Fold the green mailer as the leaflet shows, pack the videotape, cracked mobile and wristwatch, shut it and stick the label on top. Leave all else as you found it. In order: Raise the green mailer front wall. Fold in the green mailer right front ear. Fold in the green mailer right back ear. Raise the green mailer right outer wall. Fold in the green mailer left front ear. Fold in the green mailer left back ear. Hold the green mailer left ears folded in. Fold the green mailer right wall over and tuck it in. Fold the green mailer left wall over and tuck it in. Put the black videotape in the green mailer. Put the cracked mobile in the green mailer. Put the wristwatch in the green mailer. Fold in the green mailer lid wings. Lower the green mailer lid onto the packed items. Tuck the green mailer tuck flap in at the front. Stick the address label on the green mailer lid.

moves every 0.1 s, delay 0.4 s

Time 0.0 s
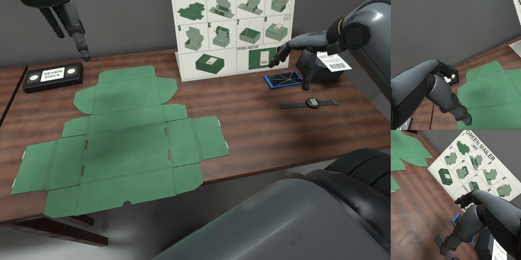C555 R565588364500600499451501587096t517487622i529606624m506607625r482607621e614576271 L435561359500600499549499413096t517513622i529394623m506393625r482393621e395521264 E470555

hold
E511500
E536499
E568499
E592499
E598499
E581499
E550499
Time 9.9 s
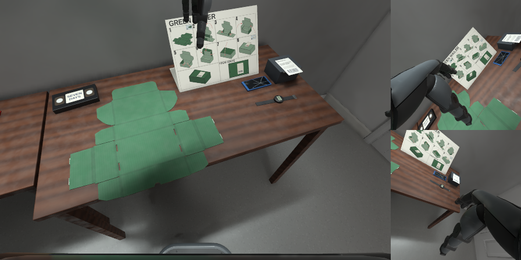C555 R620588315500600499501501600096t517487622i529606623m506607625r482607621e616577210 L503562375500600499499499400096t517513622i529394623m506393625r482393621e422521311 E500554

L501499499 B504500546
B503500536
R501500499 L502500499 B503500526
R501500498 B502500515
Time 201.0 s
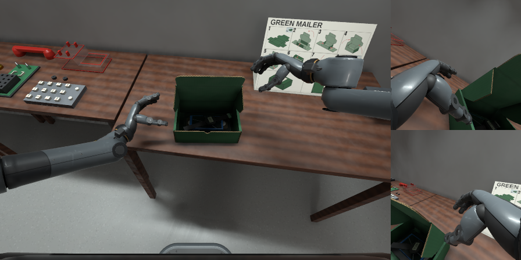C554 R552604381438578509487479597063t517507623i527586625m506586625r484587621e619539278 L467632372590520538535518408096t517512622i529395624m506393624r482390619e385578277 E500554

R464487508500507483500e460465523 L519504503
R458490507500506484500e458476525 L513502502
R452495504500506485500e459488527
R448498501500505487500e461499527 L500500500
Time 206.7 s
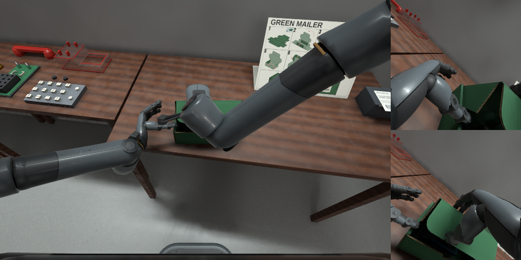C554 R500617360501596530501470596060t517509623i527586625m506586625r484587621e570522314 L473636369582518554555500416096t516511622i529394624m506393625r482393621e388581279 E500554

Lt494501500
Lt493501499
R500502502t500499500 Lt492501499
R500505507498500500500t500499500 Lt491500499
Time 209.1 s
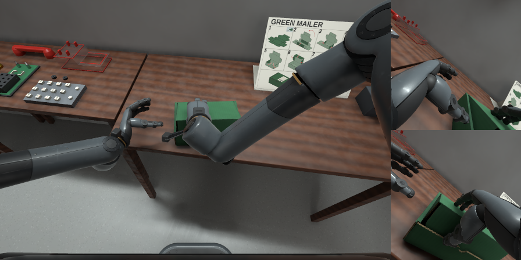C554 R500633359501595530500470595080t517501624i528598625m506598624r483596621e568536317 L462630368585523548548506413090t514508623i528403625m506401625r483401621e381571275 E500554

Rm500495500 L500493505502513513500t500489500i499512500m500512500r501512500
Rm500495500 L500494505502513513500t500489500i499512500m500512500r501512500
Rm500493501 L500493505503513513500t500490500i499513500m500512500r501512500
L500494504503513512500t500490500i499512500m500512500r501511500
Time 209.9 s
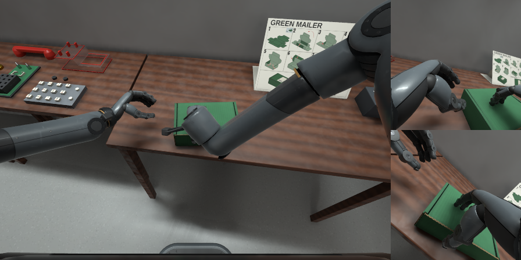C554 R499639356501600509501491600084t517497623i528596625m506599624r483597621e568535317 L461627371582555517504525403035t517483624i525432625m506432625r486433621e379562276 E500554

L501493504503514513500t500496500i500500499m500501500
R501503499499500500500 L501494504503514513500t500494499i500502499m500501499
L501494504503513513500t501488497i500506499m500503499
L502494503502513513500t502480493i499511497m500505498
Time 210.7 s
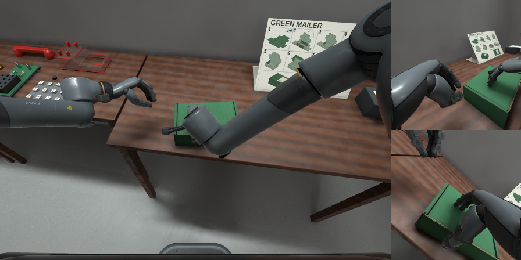C554 R500639356501600509500491600083t517497623i528596625m506597625r483597621e569535317 L461622374558581496458526413004t517463622i524444623m506442624r486439621e387541291 E500554

Lm500499500
hold
Rm500495501
hold
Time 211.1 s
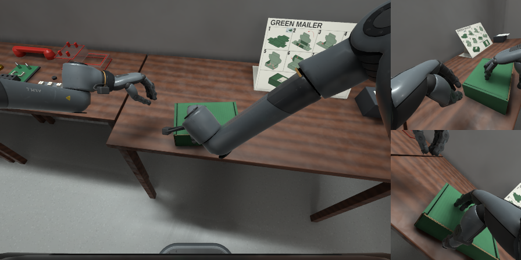C555 R499639356500600509500491600082t517497623i528596625m506596624r483597621e568535317 L461621374546588491443522420009t517466623i525440625m506441624r486439621e392534296 E500554

L502500501
hold
hold
hold
R502493495501498500500
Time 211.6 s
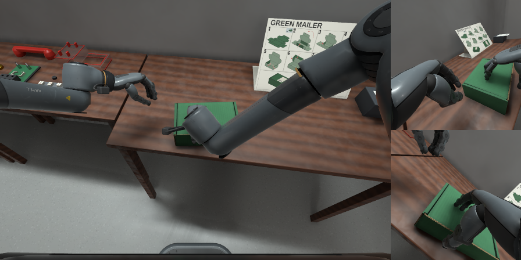C554 R500639356501600509500491600082t517497623i528596625m506596624r483597621e569535317 L461621374546588491444522420011t517467623i525440625m506440624r486439621e392534296 E500554

R504485491504496500500
R503486495m500501500e518505496
Rm500504500e525526496
R501499500m500505499e527536495
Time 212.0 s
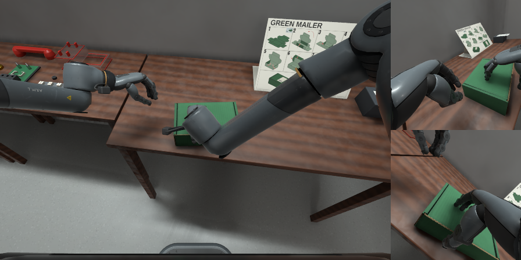C554 R500639356501600509500491600082t517497623i528596625m506595625r483597621e569535317 L461621375546588491444522420011t517467623i525440625m506440624r486439621e392534296 E500554

R502500501e524540493 L500501500
Re523540490
Re518540489
Re515540487
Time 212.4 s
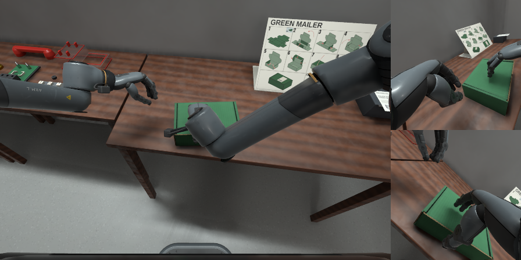C554 R500634354500599513497488599082t517497623i528596625m506595625r483597621e576538315 L461620375546588491444522420011t517467623i525440625m506440624r486439621e392534296 E500554

R501500500e512542485
Re509542483 L500500500
Re506541482
R500501500e503541480
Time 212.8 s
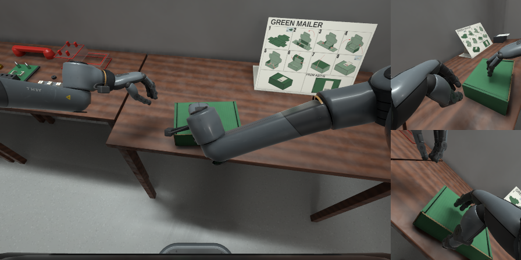C555 R501634354500599512497488599083t517497623i528596625m506597624r483597621e585555311 L461621374546588491444522420011t517467623i525440625m506440624r486439621e392534296 E500554

Re500541479
Re497540477
R501501500e493539475
Re490538474
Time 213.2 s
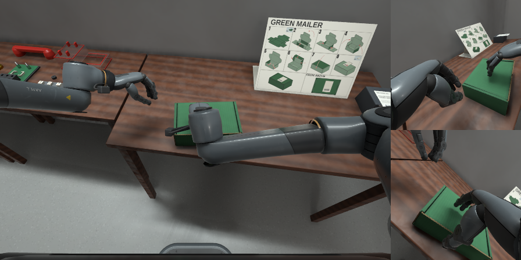C555 R501634354500599512496488599083t517497623i528596625m506597624r483597621e589573304 L461621374546588491444522420011t517467623i525440625m506440624r486439621e392534296 E500554

Re486537473
Re483536472
R501500500e480533471
R502500499t500503500i500499500m500498500r500498500e478530470
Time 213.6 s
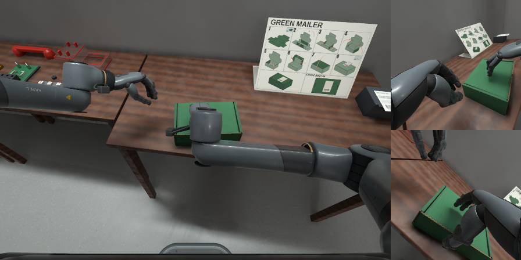C555 R501634354500599512496488599083t517497623i528596625m506597624r483597621e588590294 L461621374546588491444522420011t517467623i525440625m506440624r486439621e392534296 E500554

R512492496504499500500t500509500i499493500m500492500r501493500e496518472
R526482493508496500500t500513500i499489500m500487500r501488500
R540480493510496501500t500513500i499489500m500488500r501488500
R549485495510497501500t500512500i499489500m500488500r501488500
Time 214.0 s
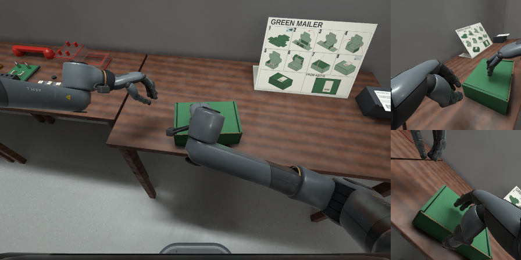C555 R501634354500599513496487599083t517497623i528596625m506597624r483597621e581606282 L461620374546588491444522420011t517467623i525440625m506440624r486439621e392534296 E500554

R552489496509498501500t500511500i499489500m500488500r501488500
R551490497509498501500t500509500i499488500m500488500r501488500e545478463
R551490497509498501500t500509500i499488500m500489500r501489500e542473462
R551490497508498501500t500507500i499494500m500495500r500495500e536471460
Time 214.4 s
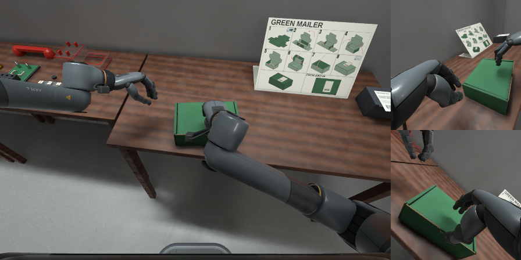C555 R513627352498597524492476597056t517511623i527584625m506583624r484584621e588609270 L461621374546588491444522420011t517467623i525440625m506440624r486439621e392534296 E500554

R552490496509498501500t500502500i500496500m500497500r500497500e530470457
R552490496509499501500t500503500e525470457
R551491496509499501500t500503499i500496499m500498500e517473457
R551491497509499501500t500501500i500499500m500499500r500499500
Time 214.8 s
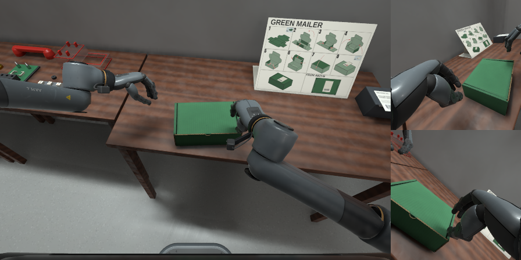C555 R536623351495593536489463592030t517523623i526569625m506569624r485569621e607600254 L461621374546588491444522420011t517467623i525440625m506440624r486439621e392534296 E500554

R552494496508499501500t500501500
R553496495508500501500i500501500
R554497494508501500500
R553498494507502500500
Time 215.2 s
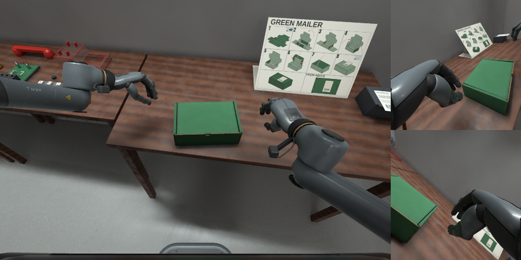C555 R558618349492587548488451587023t517527623i525566625m506567624r486568621e617587235 L461620374546588491443522420011t517467623i525440625m506440624r486439621e392534296 E500554

R552500494506503500500
R552502493506504500500
R552504492506505500500
R552505492506505501500
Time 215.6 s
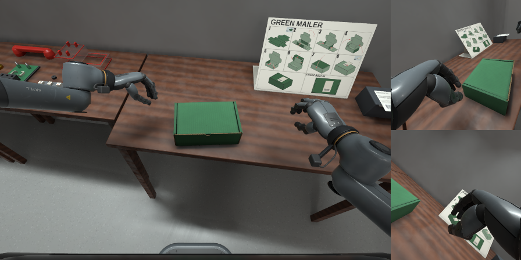C554 R580615347492581558488442580023t517527623i525566625m506567624r486567621e616583218 L461621374546588491444522420011t517467623i525440625m506440624r486439621e392534296 E500554

R551504492506505500500
R551504492505505500500
R551504492505504500500
R551505492506504500500
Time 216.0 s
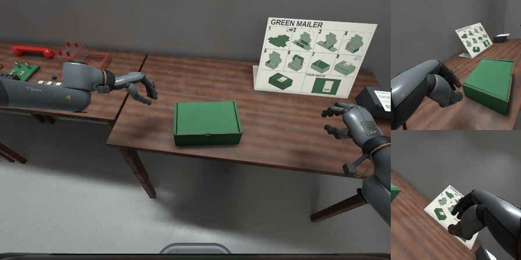C555 R603616344495576565492435575023t517527623i525567625m506567624r486567621e609587208 L461621374546588491444522420011t517467623i525440625m506440624r486439621e392534296 E500554

R551505492506505500500
R550504492505505500500e496511510
R550504492505505500500
R551505492505505500500
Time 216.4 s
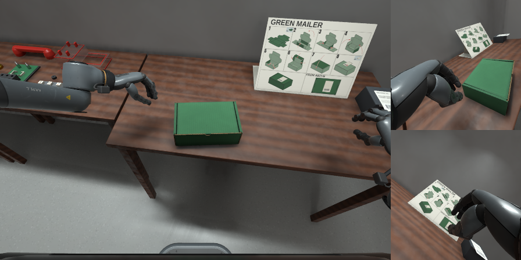C555 R626618341498570571497429570023t517527623i525567625m506567624r486567621e605591207 L461621374546588491444522420011t517467623i525440625m506440624r486439621e392534296 E500554

R549504492505504500500
R547503492505504500500
R541503493505504500500
R535503495504504500500
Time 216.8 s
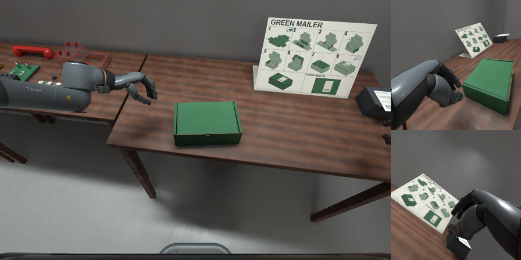C554 R648620338503564577502423564023t517527623i525567625m506567624r486567621e603596211 L461621374546588491444522420011t517467623i525440625m506440624r486439621e392534296 E500554

R522502497
hold
R500500499500501500500
R499499499
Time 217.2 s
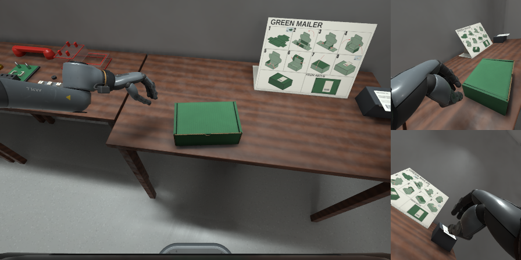C555 R667621335508558581505418558023t517527623i525567625m506567624r486567621e606598219 L461621374546588491444522420011t517467623i525440625m506440624r486439621e392534296 E500554

hold
B507500500
B521500501
B537500503
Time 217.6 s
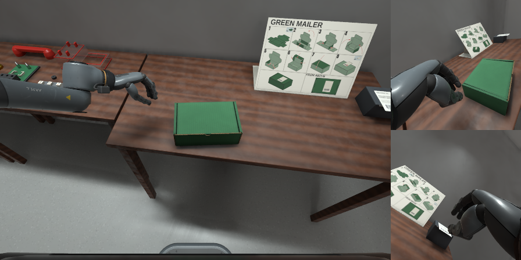C555 R671621334509557582506418557023t517527623i525567625m506567624r486567621e607597222 L461621374546588491444522420011t517467623i525440625m506440624r486439621e392534296 E500554

B546501507
B548501508
B541501507
B528501505
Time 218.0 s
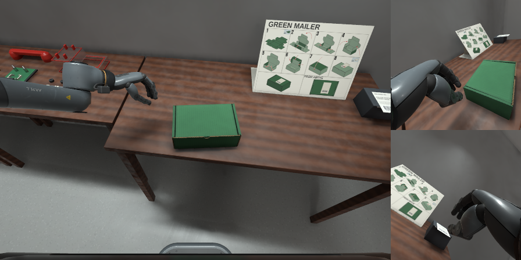C554 R671621335509556582506417556023t517527623i525567625m506567624r486567621e607598222 L461620375546588492444522421011t517467623i525440625m506440624r486439621e392534296 E500554

R501498495
hold
hold
hold
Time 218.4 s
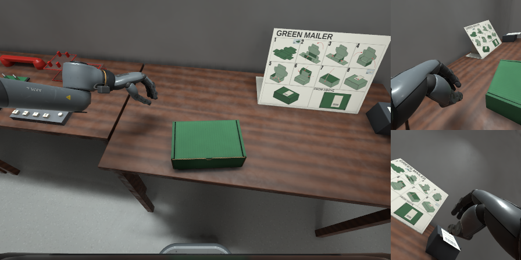C555 R671621333509557581506418557023t517527623i525567625m506567624r486567621e607597220 L461621374546588491444521420011t517467623i525440625m506440624r486439621e392533294 E500554

hold
hold
hold
hold
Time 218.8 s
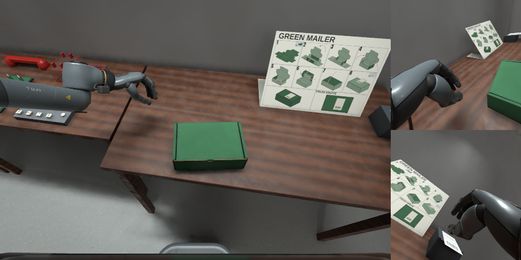C554 R671621334509557582506418556023t517527623i525567625m506567624r486567621e607598223 L461620375546588491444522420011t517467623i525440625m506440624r486439621e392534297 E500554

hold
hold
R507504502501504500500 B500500500
R515508503502509499500
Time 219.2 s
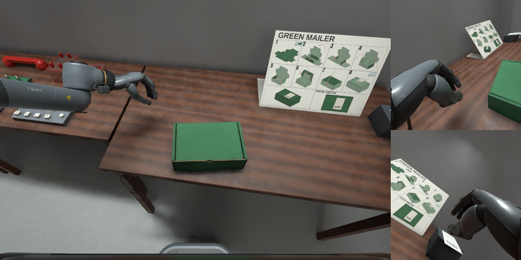C555 R671621334509557582506418557023t517527623i525567625m506567624r486567621e607598222 L461621374546588491444522420011t517467623i525440625m506440624r486439621e392534296 E500554

R521511504503512499500
R524513505504514499500
R525514506504515499500
R524516506503515499500
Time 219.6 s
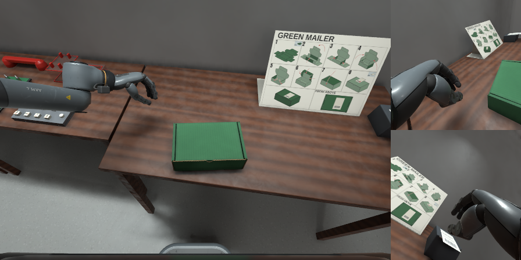C555 R674622334513556582509417555023t517527623i525567625m506567624r486567621e606598223 L461621374546588491444522420011t517467623i525440625m506440624r486439621e392534296 E500554

R519522506503512499500
R512528506504510498500
R505527506503507498500
R501521505502503499500
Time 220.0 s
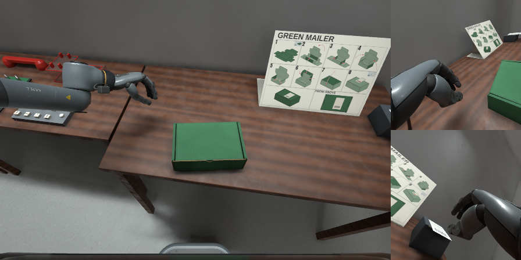C555 R685627337530551580518414548023t517527623i525567625m506567624r486567621e602605233 L461621374546588491444522420011t517467623i525440625m506440624r486439621e392534296 E500554

R500511502
R500503500
hold
hold
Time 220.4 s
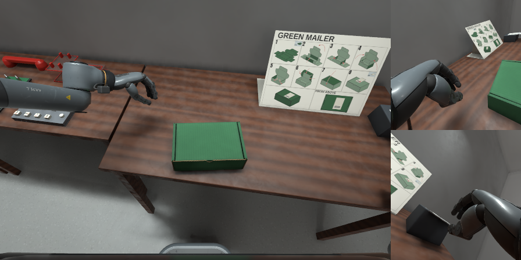C555 R690638339542546578521411541023t517527623i525567625m506567624r486567621e598609246 L461621374546588491444522420011t517467623i525440625m506440624r486439621e392534295 E500554

hold
hold
R501500500
hold
hold
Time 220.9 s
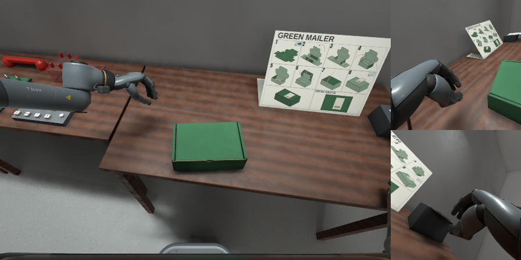C554 R690640340542546579521411541023t517527623i525567625m506567624r486567621e598608250 L461621374546588491444522420011t517467623i525440625m506440624r486439621e392534296 E500554

hold
R501501507
R501502514
R501501517
R502501516
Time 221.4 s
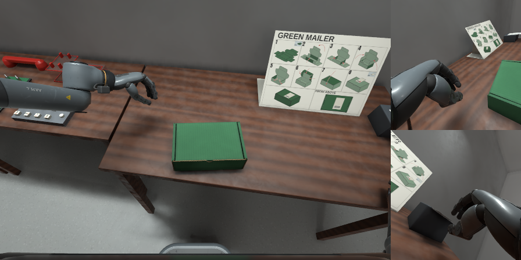C555 R690640340542546579521411541023t517527623i525567625m506567624r486567621e598608250 L461621374546588491444522420011t517467623i525440625m506440624r486439621e392534296 E500554

R502500515
R501500513
R501500512
R502499511
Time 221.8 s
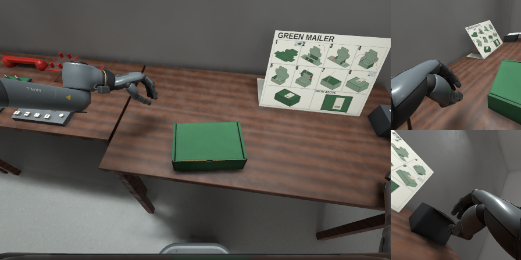C555 R691640345542546579521411541023t517527623i525567625m506567624r486567621e599606255 L461621374546588491444522420011t517467623i525440625m506440624r486439621e392534296 E500554

R502500507
hold
hold
Rt500502500i500498500m500498500r500497500
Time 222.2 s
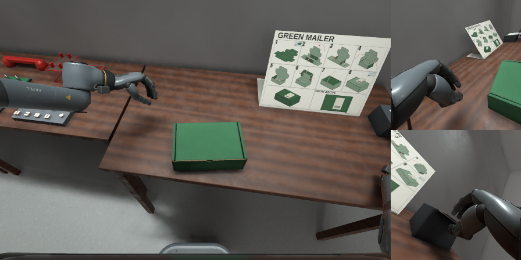C554 R691640351542546579521411540023t517527623i525567625m506567624r486567621e601602264 L461621374546588491444522420011t517467623i525440625m506440624r486439621e392534296 E500554

Rt500504500i500495500m500495500r500495500
R499500500t500504500r500495500
Rt500504500i500495500m500495500r500495500
Rt500504500i500495500m500495500r500495500
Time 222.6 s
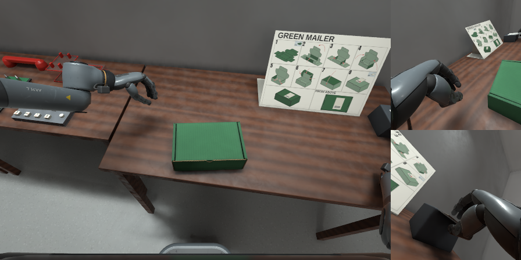C555 R692640352542546578521411541023t517527623i525566625m506566624r486567621e602600268 L461621374546588491444522420011t517467623i525440625m506440624r486439621e392534296 E500554

Ri500495500m500495500r500495500
Rt500504500i500495500m500495500r500495500
Rt500504500i500495500m500495500r500495500
Rt500504500i500500499m500501500r500495500
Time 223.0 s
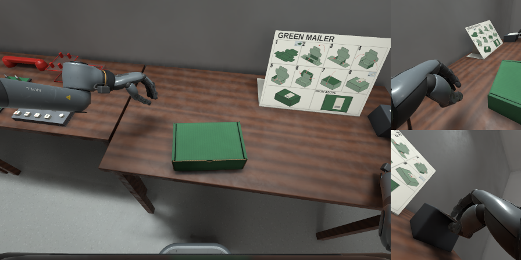C555 R692640352542546578521411541012t517532623i525561625m506561624r486560621e601600267 L461621374546588491444522420011t517467623i525440625m506440624r486439621e392534296 E500554

Rt500504500i500501499
Rt500499500i500498499m500498499r500499500
Rt500505498i499494499m500496499r500498499
Rt501511496i499491498m500494498r500497499
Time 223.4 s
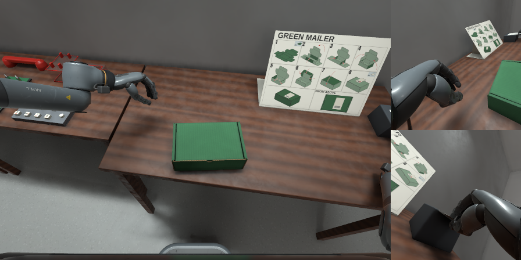C554 R692640352542546579521411540003t517537623i524556625m506556625r487554621e601600267 L461621375546588491444522420011t517467623i525440625m506440624r486439621e392534296 E500554

Rt502515495i499491497r500497498
Rt502513495m500495498r500497499
R500501500
R500498498i499492497r500497499
R500493494m500495498r500496498
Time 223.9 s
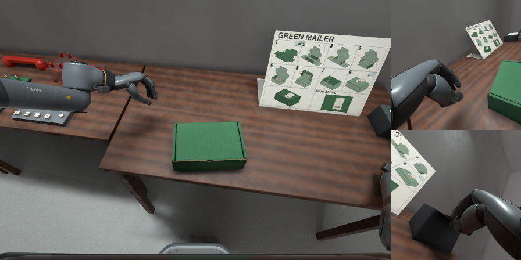C554 R692640352542545579521411540000t517539623i524555625m506555625r487553621e601600267 L461621374546588491444522420011t517467623i525440625m506440624r486439621e392534296 E500554

R499488489
R498483484
R497478480
R497475479i499491497r500499500
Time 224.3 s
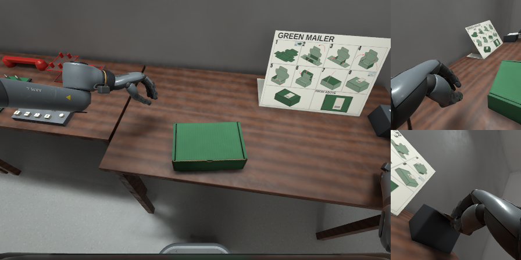C555 R692639352542545579521411540000t517540623i524554624m506555624r487553621e601601266 L461621374546588491444522420011t517467623i525440625m506440624r486439621e392534296 E500554

R498469481
R498465485
R498467490
R499474494
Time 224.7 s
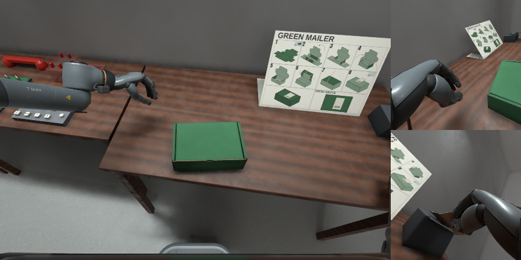C554 R691633346542546578521411541000t517542622i524554624m506553624r487550620e599607252 L461621375546588491444522420011t517467623i525440625m506440624r486439621e392534296 E500554

R500485497
hold
hold
hold
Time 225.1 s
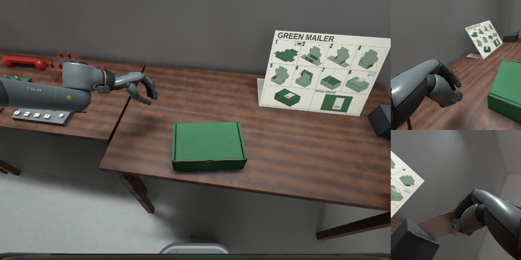C554 R690619339542546578521411541000t517541622i524553625m506554624r487550620e598609238 L461621375546588491444522420011t517467623i525440625m506440624r486439621e392534296 E500554

Rt501510497
Re502498496
R500499500e506494491
Re509492489
